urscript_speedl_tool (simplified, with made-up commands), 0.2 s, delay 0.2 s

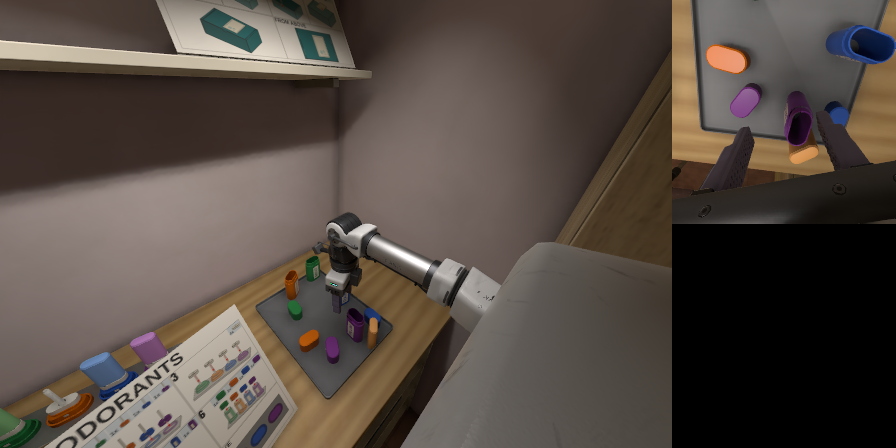R 18 490 426, 0 100 1, 42 -1 91, 64. Base. Head -42 31. Camera 651, 0 51 86, 100 0 0

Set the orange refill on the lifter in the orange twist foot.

speedl(in_tool([-0.132, -0.009, 0.078, -0.02, -0.01, -0.38]), a=5)
rq_move(107)
set_base([0.000, 0.000, 0.00])
set_head([0.00, 0.00])
